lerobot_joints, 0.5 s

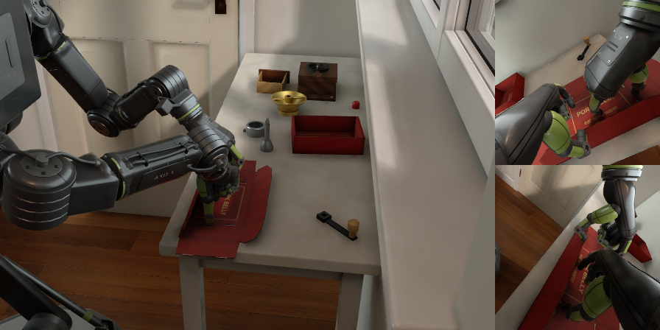R joints 71 19 -87 74 99 -54 -46, 490 30 15, 1 0 -100, -4 100 0, 46, tips 12 5 123, 15 89 124, 6 44 74, -10 40 66, -22 39 59. L joints 21 18 -26 116 14 -89 39, 480 114 38, 2 -20 -98, -100 -5 -1, 27, tips 17 -17 106, 16 -76 107, 6 -43 74, -10 -40 66, -21 -39 60. Torso joints 390. Base. Camera 720 -895 663, -14 85 -50, 99 17 0
{"right_j1.pos": 71.4, "right_j2.pos": 18.8, "right_j3.pos": -86.5, "right_j4.pos": 74.5, "right_j5.pos": 99.1, "right_j6.pos": -54.1, "right_j7.pos": -46.4, "right_grip.pos": 48, "right_thumb_x.pos": 12.4, "right_thumb_y.pos": 5.2, "right_thumb_z.pos": 123.0, "right_index_x.pos": 15.2, "right_index_y.pos": 89.4, "right_index_z.pos": 124.0, "right_middle_x.pos": 6.1, "right_middle_y.pos": 43.6, "right_middle_z.pos": 74.4, "right_ring_x.pos": -9.7, "right_ring_y.pos": 40.0, "right_ring_z.pos": 65.7, "right_little_x.pos": -21.7, "right_little_y.pos": 39.0, "right_little_z.pos": 59.4, "left_j1.pos": 21.5, "left_j2.pos": 17.9, "left_j3.pos": -25.6, "left_j4.pos": 115.7, "left_j5.pos": 14.4, "left_j6.pos": -88.6, "left_j7.pos": 39.4, "left_grip.pos": 28, "left_thumb_x.pos": 16.8, "left_thumb_y.pos": -17.4, "left_thumb_z.pos": 106.4, "left_index_x.pos": 16.2, "left_index_y.pos": -76.0, "left_index_z.pos": 107.2, "left_middle_x.pos": 6.2, "left_middle_y.pos": -43.5, "left_middle_z.pos": 74.3, "left_ring_x.pos": -9.8, "left_ring_y.pos": -40.1, "left_ring_z.pos": 66.3, "left_little_x.pos": -21.2, "left_little_y.pos": -39.1, "left_little_z.pos": 59.6, "t1.pos": 390.3, "forward.pos": 0.0, "left.pos": 0.0, "turn_left.pos": 0.0}

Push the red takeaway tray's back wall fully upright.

{"right_j1.pos": 70.7, "right_j2.pos": 17.8, "right_j3.pos": -87.8, "right_j4.pos": 73.1, "right_j5.pos": 98.0, "right_j6.pos": -54.0, "right_j7.pos": -46.2, "right_grip.pos": 57, "right_thumb_x.pos": 11.3, "right_thumb_y.pos": 2.3, "right_thumb_z.pos": 123.0, "right_index_x.pos": 13.3, "right_index_y.pos": 101.4, "right_index_z.pos": 122.0, "right_middle_x.pos": 6.1, "right_middle_y.pos": 43.6, "right_middle_z.pos": 74.5, "right_ring_x.pos": -9.7, "right_ring_y.pos": 40.0, "right_ring_z.pos": 65.7, "right_little_x.pos": -21.4, "right_little_y.pos": 39.1, "right_little_z.pos": 59.2, "left_j1.pos": 39.3, "left_j2.pos": 12.1, "left_j3.pos": -24.1, "left_j4.pos": 95.0, "left_j5.pos": 23.6, "left_j6.pos": -100.7, "left_j7.pos": 35.1, "left_grip.pos": 28, "left_thumb_x.pos": 15.8, "left_thumb_y.pos": -17.1, "left_thumb_z.pos": 106.1, "left_index_x.pos": 15.8, "left_index_y.pos": -76.1, "left_index_z.pos": 107.2, "left_middle_x.pos": 6.2, "left_middle_y.pos": -43.5, "left_middle_z.pos": 74.4, "left_ring_x.pos": -9.8, "left_ring_y.pos": -40.1, "left_ring_z.pos": 66.4, "left_little_x.pos": -21.0, "left_little_y.pos": -39.2, "left_little_z.pos": 60.0, "t1.pos": 389.7, "forward.pos": 0.1, "left.pos": 0.0, "turn_left.pos": 0.0}
